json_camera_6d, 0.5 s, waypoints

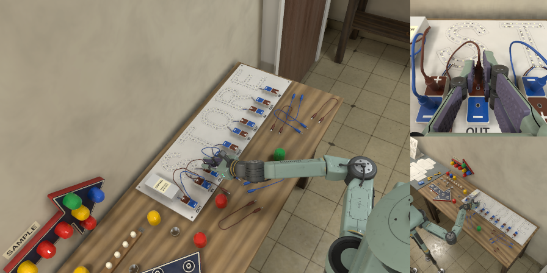R 8 113 1492, -70 -5 71, 54 -68 49, 11. Base. Camera 2102, -8 -62 -78
{"arm": {"position": [0.008, 0.113, 1.492], "rotation": [-0.464, -0.730, -0.501, 0.543, -0.682, 0.489], "gripper": 0.011}, "base": [0.000, 0.000, 0.000]}

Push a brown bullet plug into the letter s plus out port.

{"arm": {"position": [0.012, 0.115, 1.491], "rotation": [-0.568, -0.725, -0.391, 0.543, -0.686, 0.484], "gripper": 0.010}, "base": [0.000, 0.000, 0.000]}
